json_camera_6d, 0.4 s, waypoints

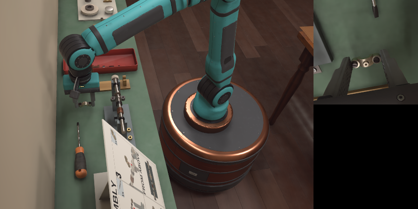R -250 -5 1043, -8 66 75, -98 9 -18, 45. Camera 1684, 8 -65 -75
{"arm": {"position": [-0.250, -0.005, 1.043], "rotation": [0.192, 0.749, -0.634, -0.978, 0.095, -0.184], "gripper": 0.045}}

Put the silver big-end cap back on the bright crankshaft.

{"arm": {"position": [-0.220, -0.070, 0.952], "rotation": [0.192, 0.748, -0.635, -0.978, 0.094, -0.185], "gripper": 0.035}}
